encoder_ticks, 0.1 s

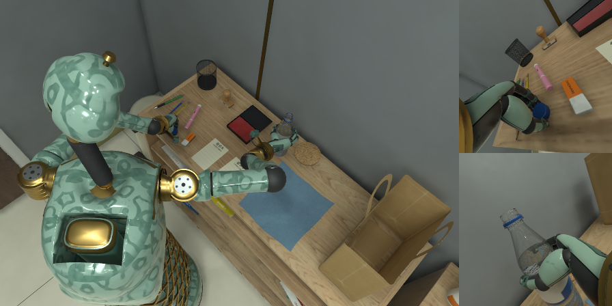R joints 112 86 19 108 -18 73 36, 393 -495 148, 95 -17 -26, -18 -98 -1, 41, tips 12 13 104, 17 66 105, 2 67 105. L joints 85 -16 46 62 -127 -41 99, 453 -91 15, 3 -2 -100, -97 26 -4, 23, tips 12 -20 105, 18 -57 106, 3 -55 105. Torso joints 716. Camera -321 -291 1242, 49 -1 -87, 2 -100 3
3326,3021,2264,3281,1840,2877,2460,41,12,13,104,17,66,105,2,67,105,3012,1871,2570,2757,599,1585,3177,23,12,-20,105,18,-57,106,3,-55,105,716

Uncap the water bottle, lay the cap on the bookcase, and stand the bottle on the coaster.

3318,2994,2272,3182,1905,2841,2483,27,17,44,96,17,48,102,3,55,101,3004,1867,2566,2742,605,1590,3167,9,15,-38,100,17,-43,102,4,-51,103,716
